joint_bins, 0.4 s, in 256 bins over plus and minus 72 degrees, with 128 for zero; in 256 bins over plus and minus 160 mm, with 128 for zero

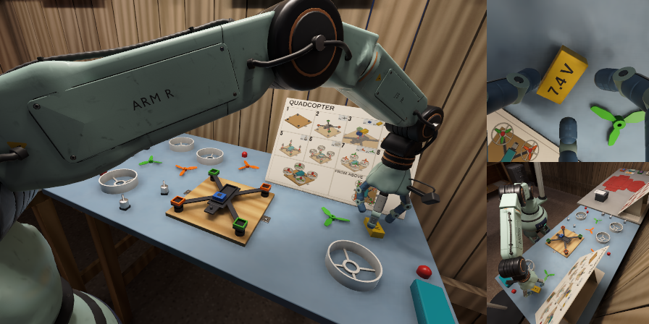R joints 41 56 52 7 64 -150, 480 -447 46, 0 -1 -100, -28 96 -1, 54, tips 0 -35 147, 30 18 147, -30 18 147. Torso joints 218. Base. Camera -82 -297 406, 83 33 -45, 40 -92 7

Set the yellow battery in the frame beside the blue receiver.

128 130 128 128 126 130 97 128 128 128 128 128 128 128 128 128 128 128 128 128
